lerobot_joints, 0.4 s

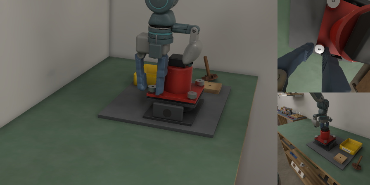R joints -17 44 93 0 43 -89, 603 176 88, 0 0 -100, -96 -28 0, 31. Torso joints 256. Camera 40 1086 488, 53 -77 -36, -82 -58 4
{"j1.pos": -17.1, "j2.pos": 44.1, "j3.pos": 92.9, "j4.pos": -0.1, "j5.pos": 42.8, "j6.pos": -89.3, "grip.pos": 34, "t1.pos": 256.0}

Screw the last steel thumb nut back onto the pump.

{"j1.pos": -17.4, "j2.pos": 45.1, "j3.pos": 91.0, "j4.pos": 0.1, "j5.pos": 43.8, "j6.pos": -64.0, "grip.pos": 0, "t1.pos": 256.0}
